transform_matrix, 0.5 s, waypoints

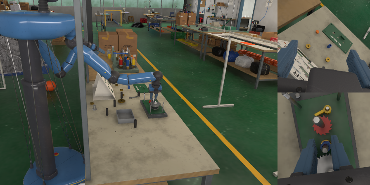R 491 -622 904, 28 27 -92, 70 -72 0, 28. L 581 4 1158, 77 -33 -54, -22 -94 25, 94. Base. Camera -1004 -1442 1621, 78 50 -37, 55 -84 3
right matrix: 0.659 0.698 0.281 0.491 0.643 -0.716 0.273 -0.622 0.392 0.001 -0.920 0.904; gripper: 0.028
left matrix: 0.593 -0.220 0.774 0.581 0.074 -0.943 -0.325 0.004 0.802 0.250 -0.543 1.158; gripper: 0.094
base: 0.000 0.000 0.000

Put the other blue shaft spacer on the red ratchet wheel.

right matrix: 0.652 0.705 0.279 0.555 0.648 -0.709 0.277 -0.556 0.393 0.001 -0.920 0.942; gripper: 0.044
left matrix: 0.598 -0.219 0.771 0.581 0.078 -0.941 -0.328 0.004 0.798 0.256 -0.546 1.158
base: 0.000 -0.001 0.000
